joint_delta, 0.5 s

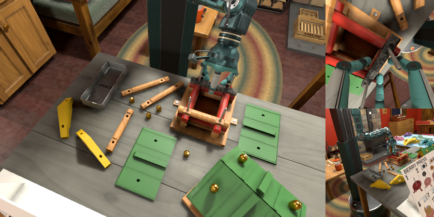R joints -25 -6 108 -32 -78 -127, 381 79 76, 0 0 -100, -89 46 0, 46, tips 0 -32 152, 27 16 152, -27 16 152. Torso joints 790. Base. Camera 818 -150 590, -56 8 -82, 10 99 2

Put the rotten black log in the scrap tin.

R500500500500500500476t500513497i487492497m512493497 B500500500
